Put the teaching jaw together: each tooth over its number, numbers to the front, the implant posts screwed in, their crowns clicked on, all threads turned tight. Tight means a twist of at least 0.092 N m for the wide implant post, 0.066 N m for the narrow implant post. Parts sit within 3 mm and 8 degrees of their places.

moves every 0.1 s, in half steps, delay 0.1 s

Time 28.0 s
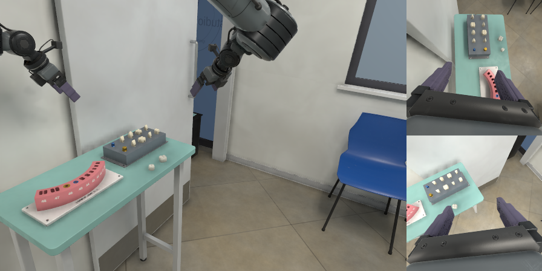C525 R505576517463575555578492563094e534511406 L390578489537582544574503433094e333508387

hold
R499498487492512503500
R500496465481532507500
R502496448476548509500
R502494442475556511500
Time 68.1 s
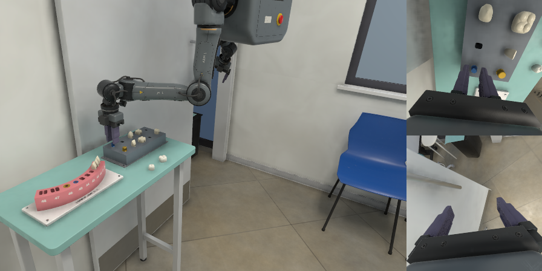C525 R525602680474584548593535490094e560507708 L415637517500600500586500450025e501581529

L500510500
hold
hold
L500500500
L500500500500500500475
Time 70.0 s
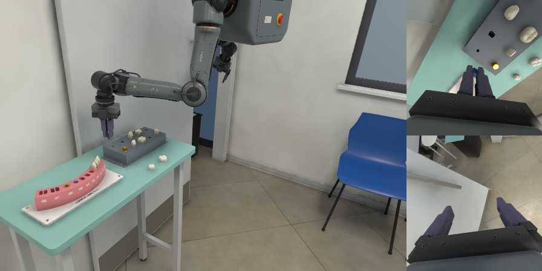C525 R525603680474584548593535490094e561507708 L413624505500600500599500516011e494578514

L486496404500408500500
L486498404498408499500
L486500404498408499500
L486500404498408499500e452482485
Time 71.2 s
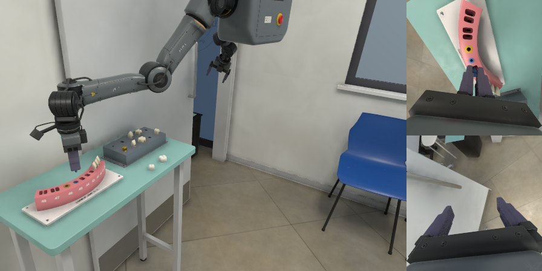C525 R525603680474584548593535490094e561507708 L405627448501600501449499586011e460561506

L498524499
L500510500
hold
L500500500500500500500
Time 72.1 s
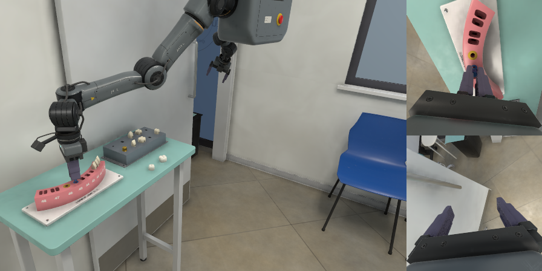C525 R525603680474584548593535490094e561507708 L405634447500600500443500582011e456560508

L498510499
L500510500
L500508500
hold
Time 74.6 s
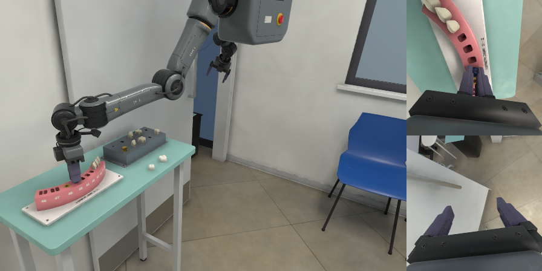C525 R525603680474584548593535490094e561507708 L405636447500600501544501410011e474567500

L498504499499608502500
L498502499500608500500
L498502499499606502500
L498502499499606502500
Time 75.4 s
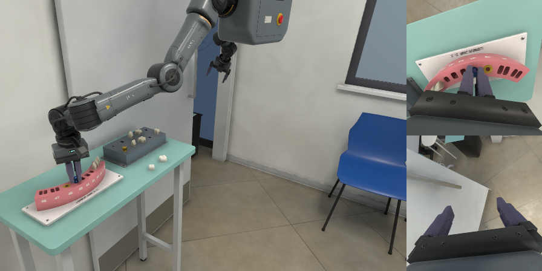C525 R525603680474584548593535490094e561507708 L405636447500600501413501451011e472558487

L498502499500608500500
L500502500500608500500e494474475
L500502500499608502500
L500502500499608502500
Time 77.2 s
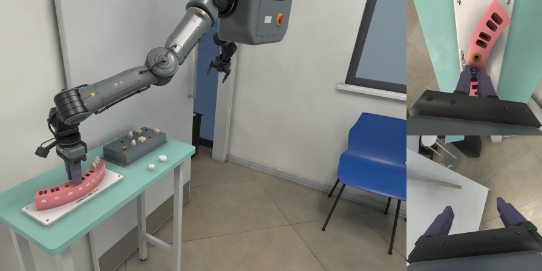C525 R525603680474584548593535490094e561507708 L404636446500600501417500556019e470548477

L498500499500386500500
L500500500500388500500e509534533
L500500500500388500500
L501502503500386500500
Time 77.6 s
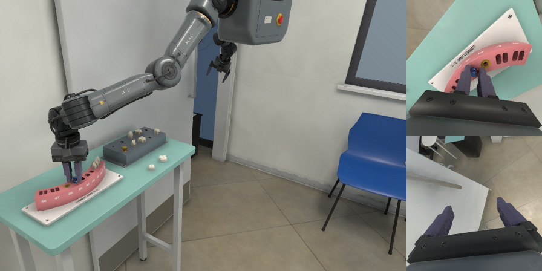C525 R525603680474584548593535490094e560507708 L404636446500600500404500474019e472555483

L500502500498388499500
L500500500498388499500
L500500500500388500500
L500500500500388500500
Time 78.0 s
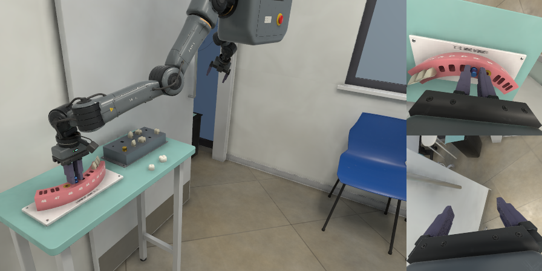C525 R525603680474584548593535490094e560507708 L404636447500600500458500409019e473562491

L500500500498388499500
L500500500498388499500
L500502500500388500500
L498502499500388500500
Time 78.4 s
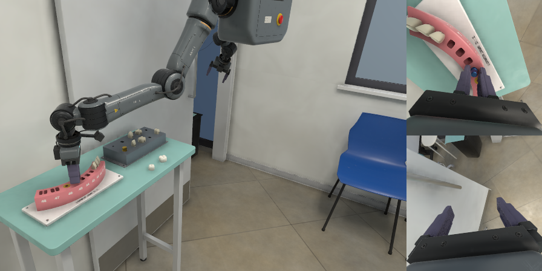C525 R525603680474584548593535490094e560507708 L405636447500600500552500414019e474567501

L498500499498388499500
L500500500498388499500
L500500500498388499500
L500500500498388499500
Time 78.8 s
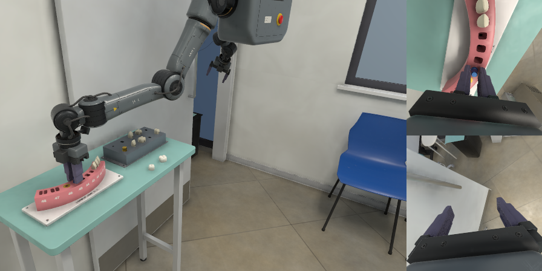C525 R525603680474584548593535490094e560507708 L404636447500600500596500473019e473569504

L500500500500388500500
L500500500500388500500
L498498499498388499500
L498498499498388499500
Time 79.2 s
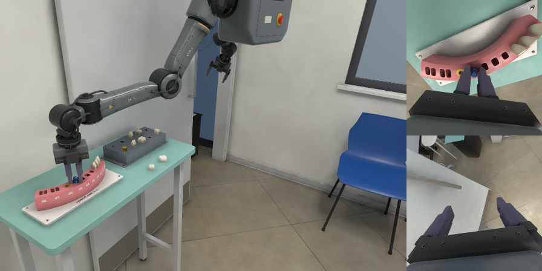C525 R525603680474584548593535490094e561507708 L405636447500600500583500556019e470568507

L500500500500388500500
L502500501500388500500
L501500498499388497500e469480501
L500500500499388497500
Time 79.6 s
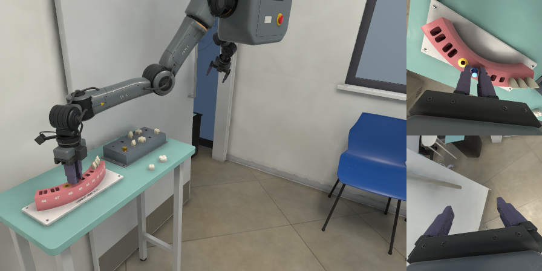C525 R525603680474584548593535490094e561507708 L404636447500600500511500599019e463565508

L500500500500396500481
L499500502500436500500
hold
hold
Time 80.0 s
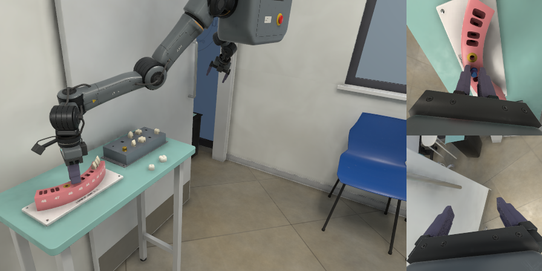C525 R525603680474584548593535490094e561507708 L404636447500600500444500583019e456560508

L501500498500500500500
hold
hold
hold
L500500500500546500500
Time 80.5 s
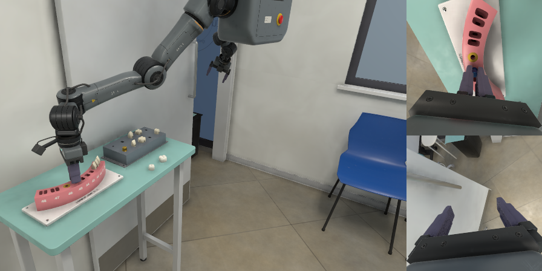C525 R525603680474584548593535490094e561507708 L404636447500600500443500582012e456560508

L500500500500590500500
L500500500500606500500
L501500498500608500500
L501500498500608500500
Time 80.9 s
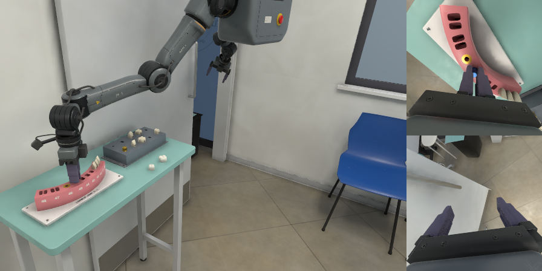C525 R525603680474584548593535490094e561507708 L404636447500600500492500600012e461563508

L501500498500608500500
L500500500500608500500
L500500500498606499500
L499500497498606499500
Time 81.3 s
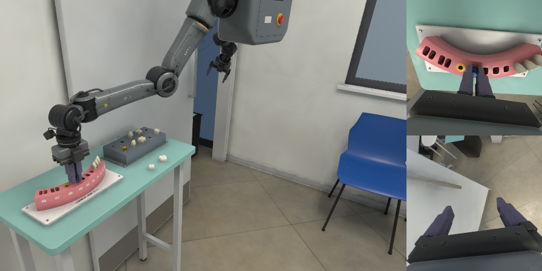C525 R525603680474584548593535490094e561507708 L404636447500600500567500574012e468567507

L499500497500608500500
L499500497500608500500
L499500497500608500500
L499500497500608500500
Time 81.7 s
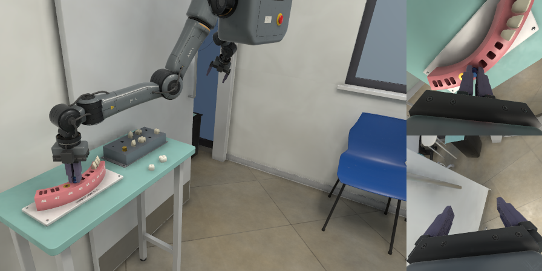C525 R525603680474584548593535490094e561507708 L405636447500600500600500492012e472569505

L499500497497608501500
L498500499497608501500e509494475
L498500499500606500500
L499500497500606500500
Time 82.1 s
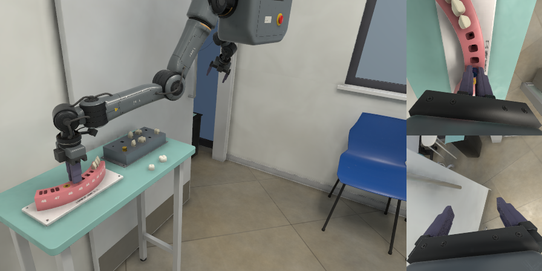C525 R525603680474584548593535490094e561507708 L405636447500600500570500429012e474568502

L499500497500608500500
L498500499499608502500
L498500499499608502500
L498500499500608500500
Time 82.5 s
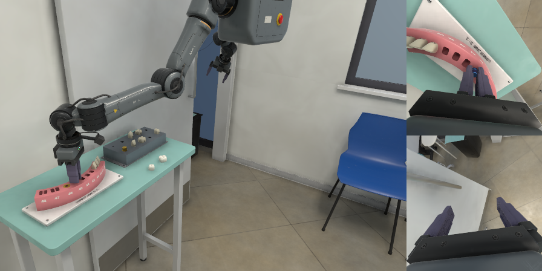C525 R525603680474584548593535490094e561507708 L405636447500600500497500400012e474565496

L498500499500608500500
L498500499499608502500
L498500499499606502500
L498500499500606500500
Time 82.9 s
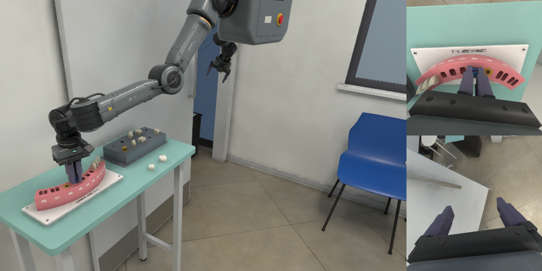C525 R525603680474584548593535490094e561507708 L405636447500600500419500442012e473557485

L498500499500608500500
L500500500500608500500
L500500500500606500500e494476480
L500500500500606500500
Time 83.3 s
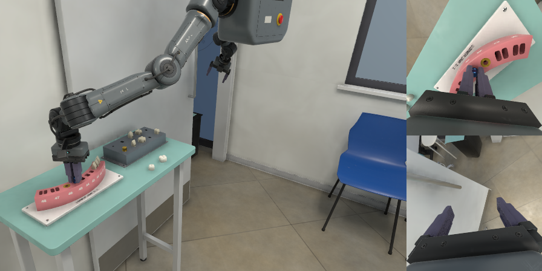C525 R525603680474584548593535490094e561507708 L404636447500600501400500509012e471551480

L500500500500608500500
L500500500500606500500
L500500500500598500510
L500500500500560500507e498492495
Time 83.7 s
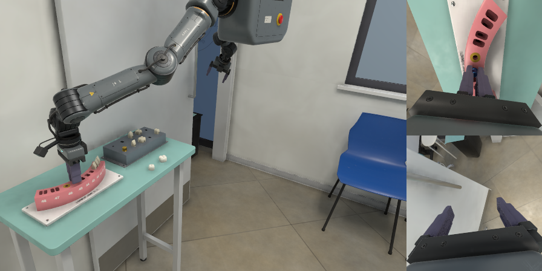C525 R525603680474584548593535490094e561507708 L404636447500600500438500578012e469546476

L500500500500520500500
hold
L500500500500500500500
hold
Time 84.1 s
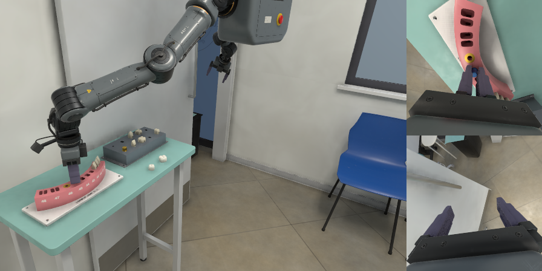C525 R525603680474584548593535490094e561507708 L404636447500600500461500592021e469545475

hold
hold
L500500500500452500500
L500500500500404500500
L500500500500388500500e510526518
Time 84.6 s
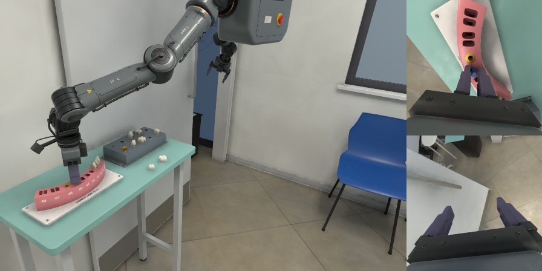C525 R525603680474584548593535490094e561507708 L404636447500600500448500586019e469545476

L500500500500388500500
L500500500500386500500
L498500499498386499500e508530526
L500500500500388500500
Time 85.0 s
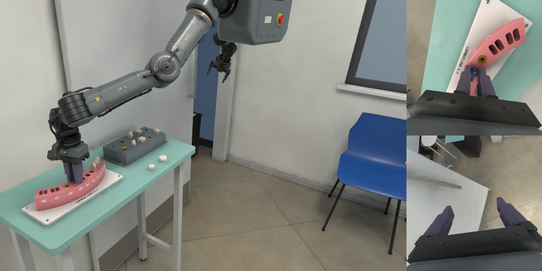C525 R525603680474584548593535490094e561507708 L404636447500600501401500516019e471551479

L501502503500388500500
L500500500498388499500e507536538
L498500499500388500500
L500502500500388500500
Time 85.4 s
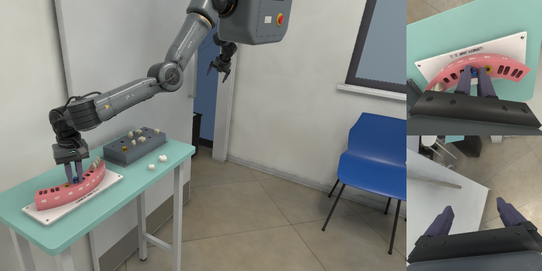C525 R525603680474584548593535490094e560507708 L404636447500600500424500436019e473558487

L500500500498388499500
L500500500498388499500
L500500500500388500500
L500500500500388500500
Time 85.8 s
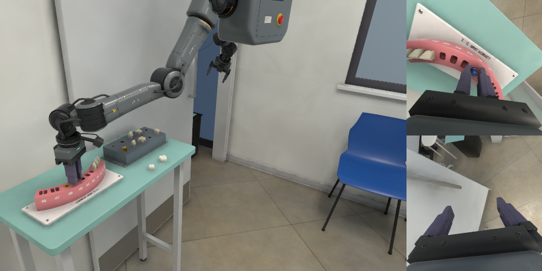C525 R525602680474584548593535490094e560507708 L404636447500600500500500400019e474565495

L500500500500388500500
L500500500498388499500
L498500499498388499500
L498500499498388499500
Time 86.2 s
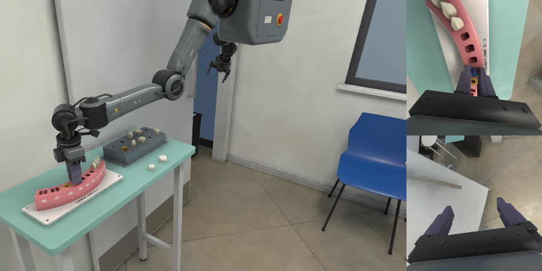C525 R525603680474584548593535490094e560507708 L405636447500600500576500435019e474568502

L500500500498388499500
L500500500500388500500
L500500500500388500500
L500500500498388499500
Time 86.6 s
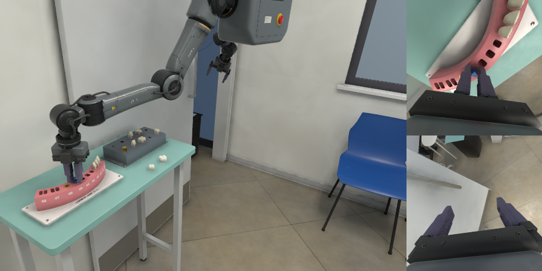C525 R525603680474584548593535490094e560507708 L404636447500600500599500516019e472569506

L500500500498388499500
L500500500500388500500
L498500499500388500500
L500500500498388499500
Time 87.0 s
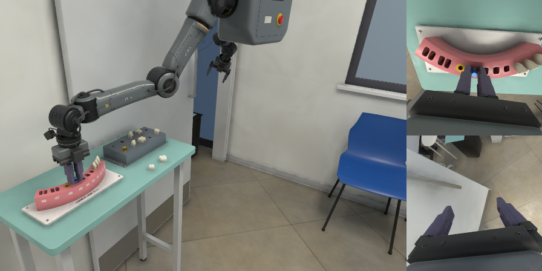C525 R525603680474584548593535490094e561507708 L404636447500600500542500591019e465566508

L500498500499388497500e470480499
L500500500501388498500
L501500498500396500482
L500500500500436500500
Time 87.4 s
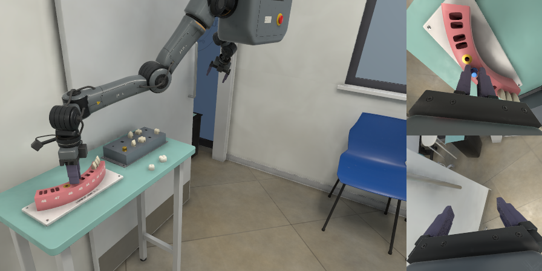C525 R525603680474584548593535490094e561507708 L404636447500600500469500595019e459562508

hold
L502500501499498497500
hold
hold
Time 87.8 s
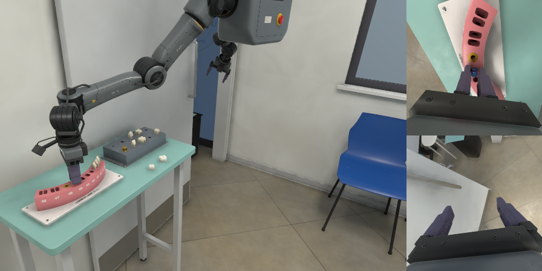C525 R525603680474584548593535490094e561507708 L405636447501600500443500582019e456560508

hold
hold
hold
hold
L500500500500544500500
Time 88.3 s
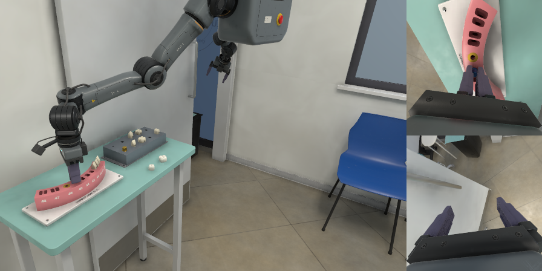C525 R525603680474584548593535490094e561507708 L404636447501600500443500582012e456560508

L500500500500590500500
L500500500500606500500
L501500498500606500500
L501500498500606500500
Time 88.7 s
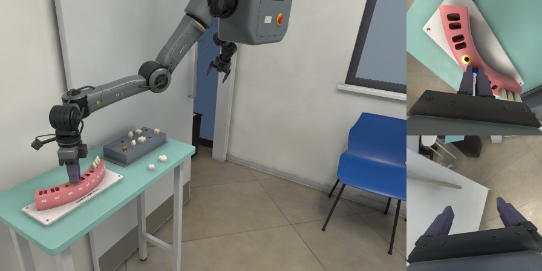C525 R525603680474584548593535490094e561507708 L404636447500600500493500600012e461563508

L501500498500608500500
L500500500500608500500
L501500498500606500500
L501500498500608500500
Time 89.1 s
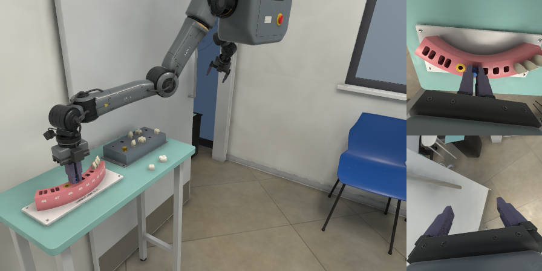C525 R525603680474584548593535490094e561507708 L404636447500600500574500567012e469568507

L499500497500608500500
L499500497498606499500
L499500497498606499500
L499500497500608500500
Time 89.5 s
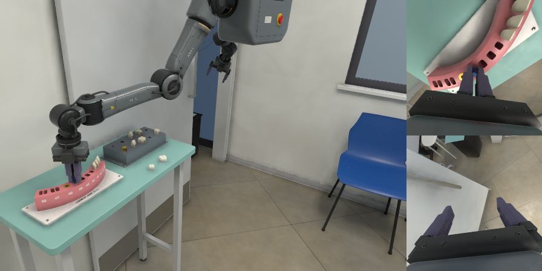C525 R525603681474584548593535490094e561507708 L404636447500600500600500492012e472569505

L499502497500608500500e510494478
L499502497498606499500
L499502497497606501500
L499500497499606502500
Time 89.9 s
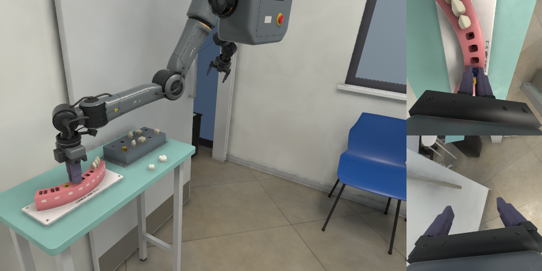C525 R525603680474584548593535490094e561507708 L405636447500600500570500429012e474568502

L498500499500608500500
L498500499498608499500
L498500499499606502500
L498500499500606500500
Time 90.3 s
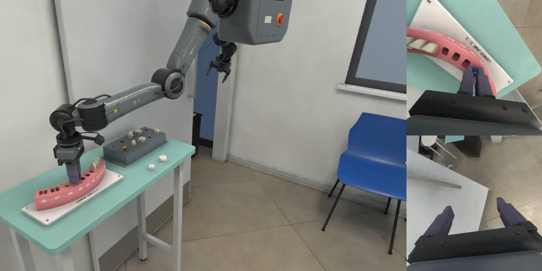C525 R525603680474584548593535490094e561507708 L405637447500600500487500401012e474564494

L498500499500608500500
L498500499499608502500
L498500499499606502500
L498500499500606500500
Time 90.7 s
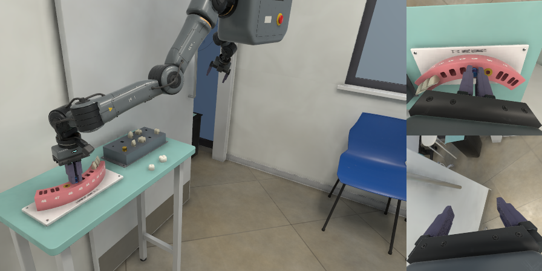C525 R525603680474584548593535490094e561507708 L405637447500600500425500434012e473559488

L498500499500606500500
L500500500499608502500
L500500500499608502500
L500500500500606500500
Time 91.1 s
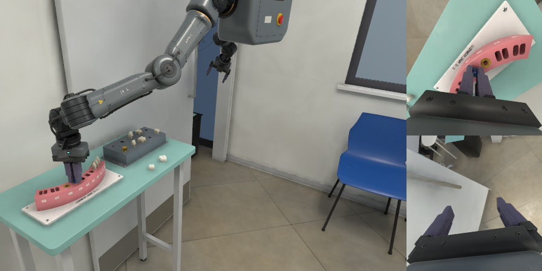C525 R525603680474584548593535490094e561507708 L404637447500600500400500509012e471552480

L500500500500606500500e490476484
L500500500500606500500
L500500500500600500500
L500500500500562500500
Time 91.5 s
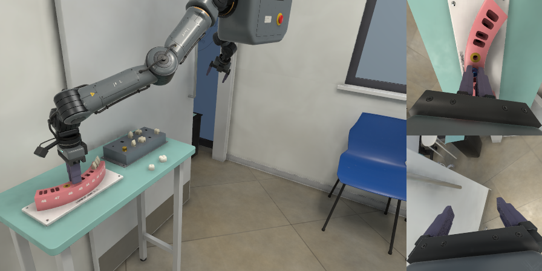C525 R525603680474584548593535490094e561507708 L404637447500600500445500584012e469545475

L500500500500522500500
hold
hold
L503500499500500500510
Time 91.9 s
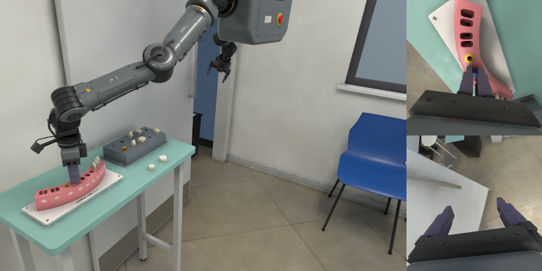C525 R525603680474584548593535490094e561507708 L404637447500600500461500592012e469544475

L503500499500500500509
hold
hold
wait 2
L497500501
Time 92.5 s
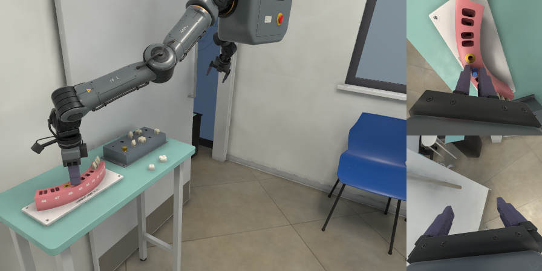C525 R525603680474584548593535490094e561507708 L405637446500600500461500592021e469544475

hold
hold
hold
L500492500500452500500e506514507
